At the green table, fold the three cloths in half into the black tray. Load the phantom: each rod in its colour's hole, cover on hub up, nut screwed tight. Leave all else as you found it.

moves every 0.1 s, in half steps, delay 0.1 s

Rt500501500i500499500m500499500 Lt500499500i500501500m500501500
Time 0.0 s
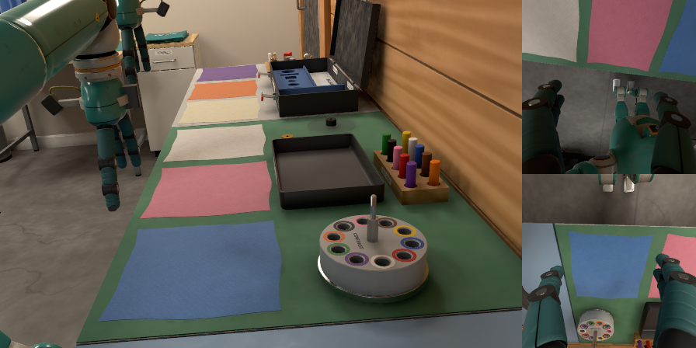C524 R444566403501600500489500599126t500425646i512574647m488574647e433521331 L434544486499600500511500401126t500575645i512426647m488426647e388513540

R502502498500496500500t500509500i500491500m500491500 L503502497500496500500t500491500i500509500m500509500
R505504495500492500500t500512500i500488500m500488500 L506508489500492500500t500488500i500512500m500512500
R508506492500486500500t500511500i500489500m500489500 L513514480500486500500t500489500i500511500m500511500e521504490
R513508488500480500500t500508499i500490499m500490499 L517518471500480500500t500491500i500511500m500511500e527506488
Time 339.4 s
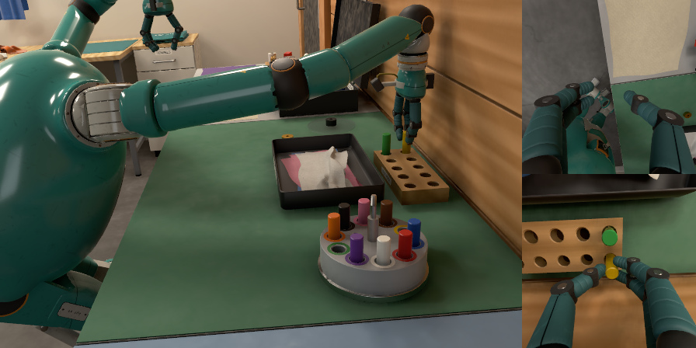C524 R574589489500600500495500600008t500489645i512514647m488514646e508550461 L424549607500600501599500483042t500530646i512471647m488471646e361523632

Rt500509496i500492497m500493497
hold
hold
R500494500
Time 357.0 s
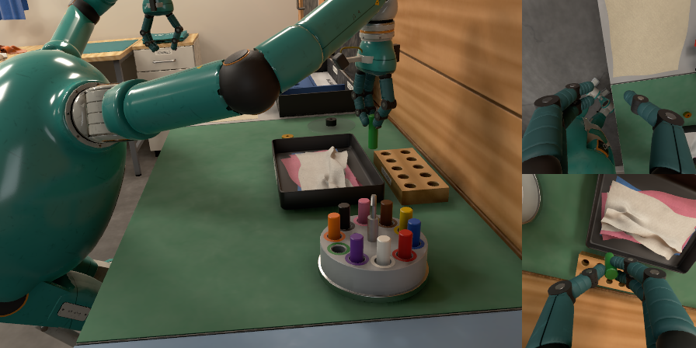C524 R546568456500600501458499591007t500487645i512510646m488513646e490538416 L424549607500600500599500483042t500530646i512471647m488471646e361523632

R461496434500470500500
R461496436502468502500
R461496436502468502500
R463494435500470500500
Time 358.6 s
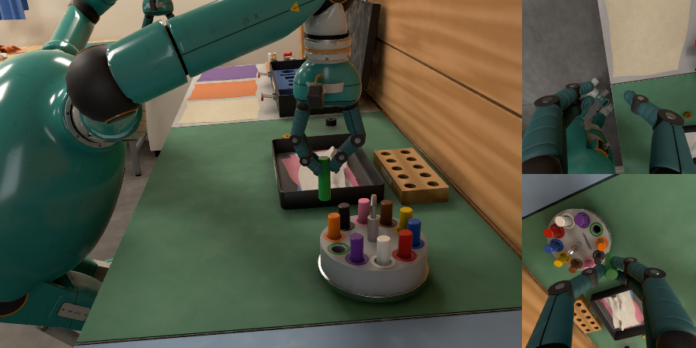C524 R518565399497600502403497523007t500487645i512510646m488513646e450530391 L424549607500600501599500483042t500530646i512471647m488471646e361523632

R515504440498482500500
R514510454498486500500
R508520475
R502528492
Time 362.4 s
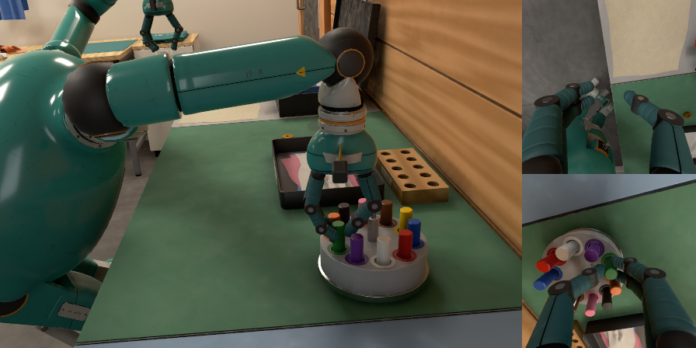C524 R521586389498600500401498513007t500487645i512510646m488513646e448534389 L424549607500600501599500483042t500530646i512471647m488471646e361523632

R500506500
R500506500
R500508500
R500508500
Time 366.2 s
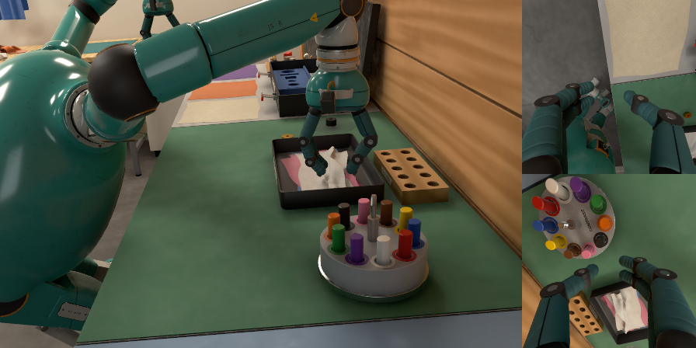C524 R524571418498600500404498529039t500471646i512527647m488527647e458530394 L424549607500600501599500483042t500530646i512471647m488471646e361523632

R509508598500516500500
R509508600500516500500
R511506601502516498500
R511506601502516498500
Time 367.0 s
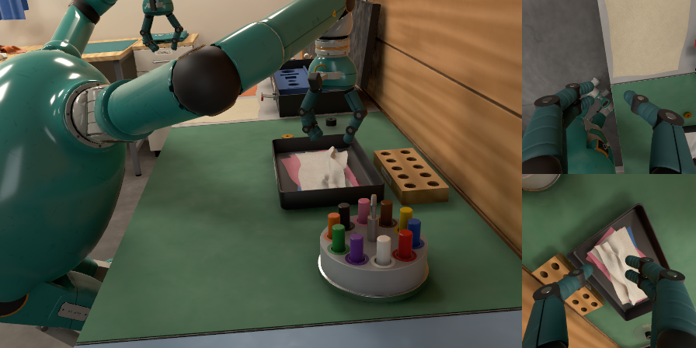C524 R529574463499600500414499551046t500468646i512531647m488531647e483535409 L424549607500600501599500483042t500530646i512471647m488471646e361523632

R511508601500516500500
R509508598500516500500e557518568
R509508598500516500500e552514573
R511506601500516498500e546510578
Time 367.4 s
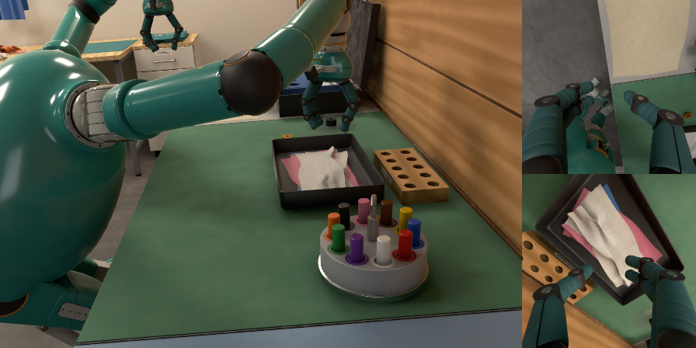C524 R531576485499600500421499561046t500468646i512531647m488531647e496540424 L424549607500600501599500483042t500530646i512471647m488471646e361523632

R511508601500514498500e542514581
R509506600500514500500e536512586
R509506598500516500500
R509506598500516498500
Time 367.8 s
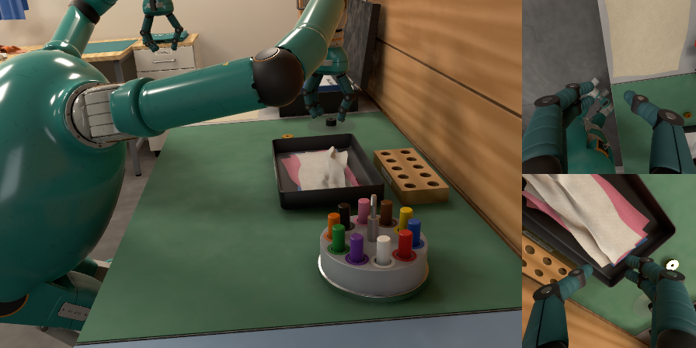C524 R534577507499600500428500570046t500468646i512531647m488531647e504542444 L424549607500600501599500483042t500530646i512471647m488471646e361523632

R509508600500516498500
R511510601502516500500
R511514597500514500500
R511516588500512498500
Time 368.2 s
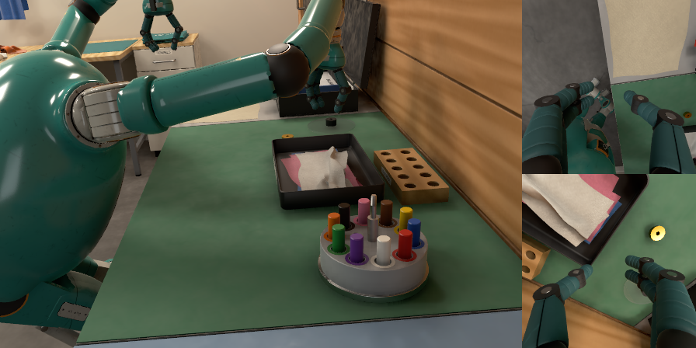C524 R536579529499600500437500578046t500468646i512531647m488531647e507544465 L424549607500600501599500483042t500530646i512471647m488471646e361523632

R511516582500510498500
R512520576500508498500
R512522574500508498500
R515524573502508500500
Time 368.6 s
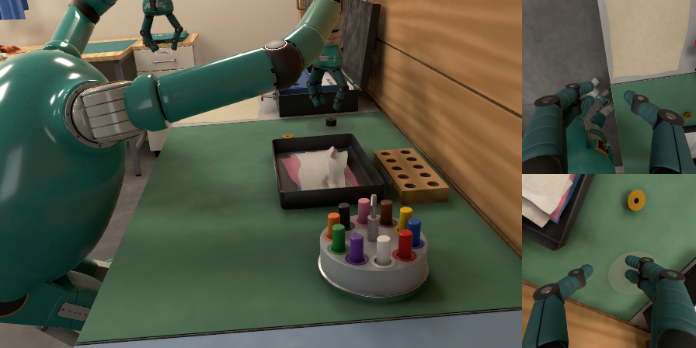C524 R539583547500600499443500582046t500468646i512531647m488531647e505545484 L424549607500600501599500483042t500530646i512471647m488471646e361523632

R513524572502508500500
R513522562500508498500
R511520554500506498500
R509520543500504498500
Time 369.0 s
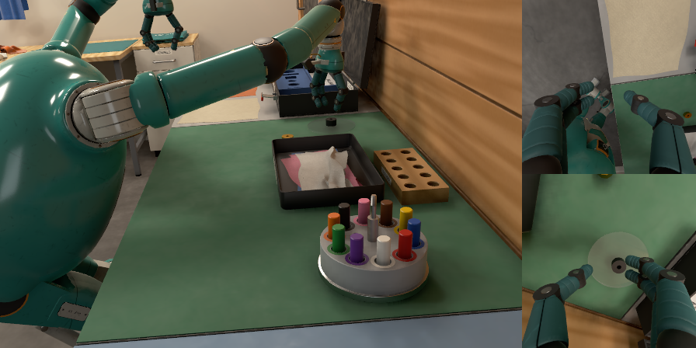C524 R542588561500600500447500585046t500468646i512531647m488531647e496545504 L424549607500600501599500483042t500530646i512471647m488471646e361523632

R505522526
R504522511500502500500
R503520503
R500514500
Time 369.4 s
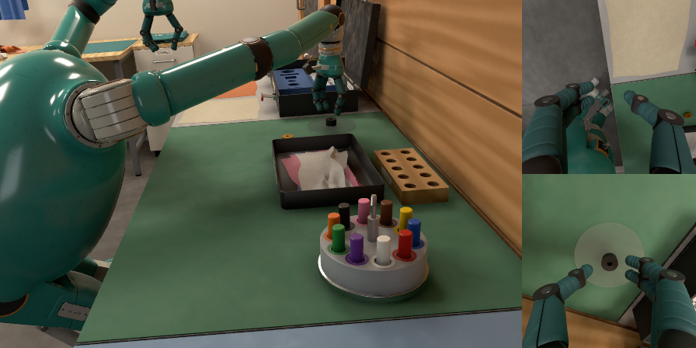C524 R542592564500600500448500586046t500468646i512531647m488531647e492546511 L424549607500600501599500483042t500530646i512471647m488471646e361523632

hold
hold
hold
R502502500t500502500i500499500m500499500
R504506501t500505499i500496499m500496499
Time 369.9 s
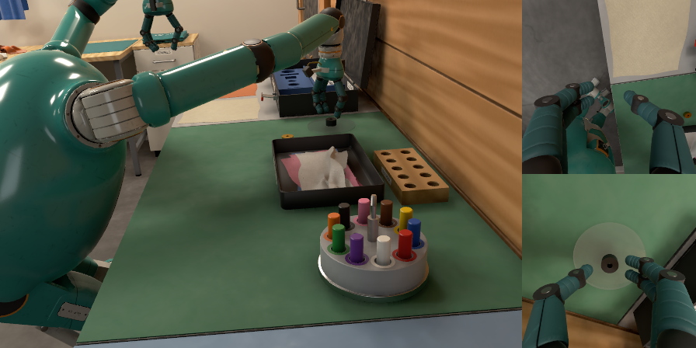C524 R543593564500600500448500586046t500468646i512531647m488531647e492547510 L424549607500600501599500483042t500530646i512471647m488471646e361523632

R504508501t500501500i500499500m500499500
R504510501500498498500t500501500i500499500m500499500
R506514501t500499500
R506516499
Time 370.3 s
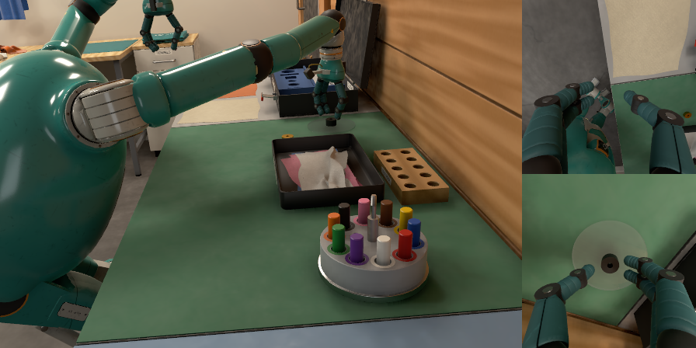C524 R543595564500600500448500585042t500470646i512529647m488529647e492548511 L424549607500600501599500483042t500530646i512471647m488471646e361523632

R502518500
R500518500
R500514500
R502512500
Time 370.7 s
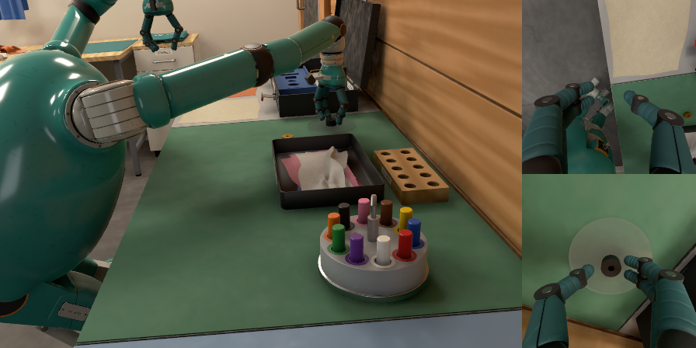C524 R544599564500600500448500585043t500470645i512529647m488529647e493550511 L424549607500600501599500483042t500530646i512471647m488471646e361523632

R500510500
R500508500
hold
hold
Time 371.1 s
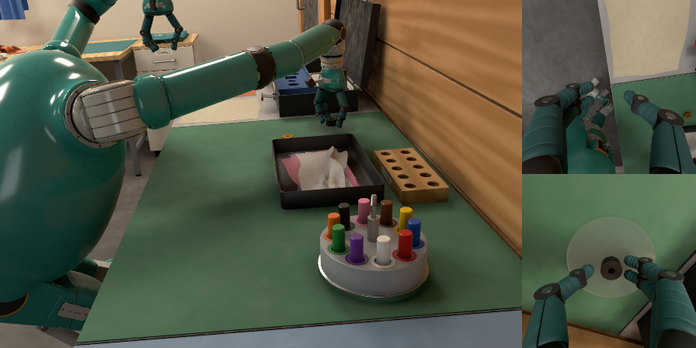C524 R544600564501600500448500585043t500470645i512529647m488529647e493551510 L424549607500600501599500483042t500530646i512471647m488471646e361523632

hold
R500500500
R500496502t500504500i500495500m500496500
Rm500495500
Rt500505500i500495500m500495500
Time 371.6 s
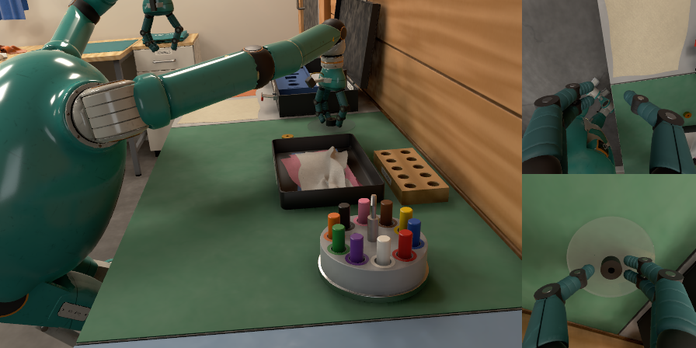C524 R544600565500600500448500585037t500472645i512526647m488527647e492551511 L424549607500600501599500483042t500530646i512471647m488471646e361523632

Rt500505500i500495500m500495500
Rt500504500i500495500m500495500
Rt500505500i500495500m500495500
Rt500504500i500495500m500495500
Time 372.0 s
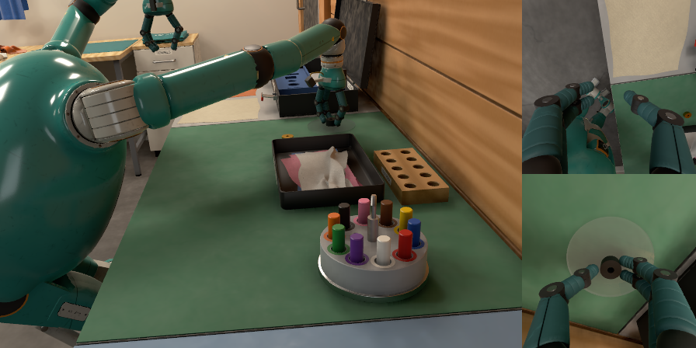C524 R544600565500600500448500585027t500478645i512521647m488521647e492551511 L424549607500600501599500483042t500530646i512471647m488471646e361523632

Rt500504500i500495500m500495500
Rt500499500i500500499m500495500
Rt500505498i500495498m500496498
Rt500512496i500491497m500492497
Rt500515495i500490497m500491497
Rt500511496i500492498m500493498
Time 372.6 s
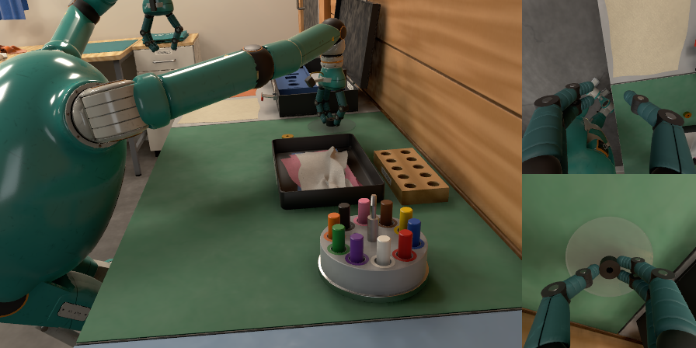C524 R544600565500600500448500585021t500480645i512518646m488518646e492551511 L424549607500600501599500483042t500530646i512471647m488471646e361523632

Rt500511496
Ri500491497m500492497
Rt500511496
Rt500512496m500491497
R498498500
R498494498i500490497
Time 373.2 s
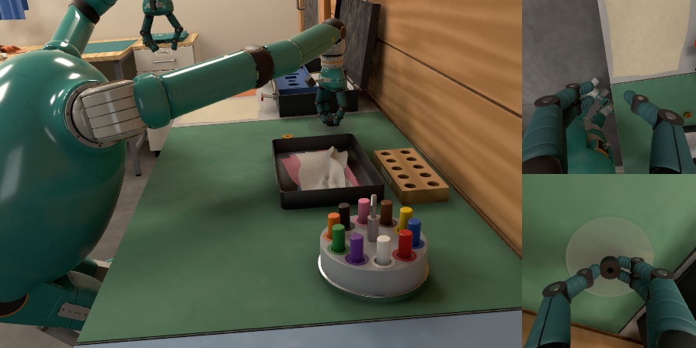C524 R544600565500600500448500585021t500481645i512518646m488518646e492551511 L424549607500600501599500483042t500530646i512471647m488471646e361523632

R498490498t500513495m500490497
R498484498
R498478498
R495474493t500514495
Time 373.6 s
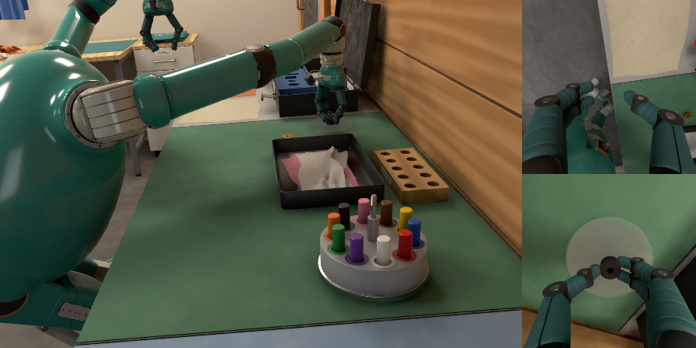C524 R544597564501600500448500585021t500481645i512518646m488518646e493549510 L424549607500600501599500483042t500530646i512471647m488471646e361523632

R493472484t500515494i500488496m500488496
R493470466500502502500e534486438
R489470448 Le500500500
R485472437500504500500e541494407
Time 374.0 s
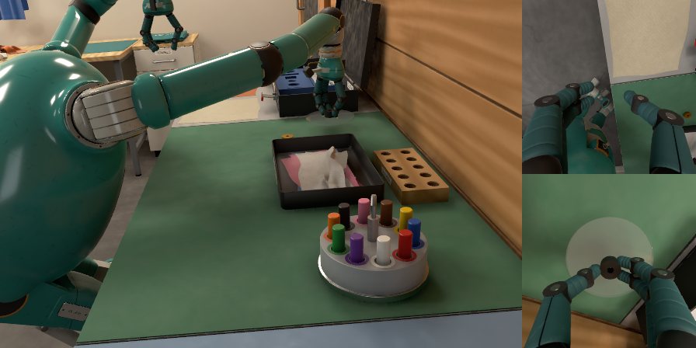C524 R542592559500600500449500586020t500481645i512518646m488518646e500547497 L424549607500600500599500483042t500530646i512471647m488471646e362524632

R485470437500504500500e531500417
R485478437e522500427
R486474442500502502500e516492430
R487476440500504502500e513492433
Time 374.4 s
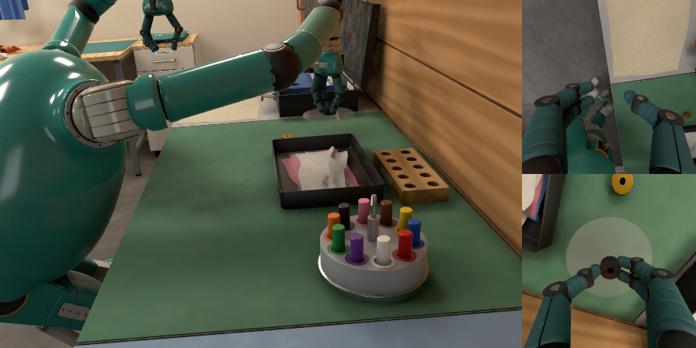C524 R539586545501600500450500587020t500481645i512518646m488518646e506546479 L424549607500600501599500483042t500530646i512471647m488471646e361523632

R488478436e509494432
R489476428500504502500e506492428
R493478421500506502500e502490425
R494482415500506500500
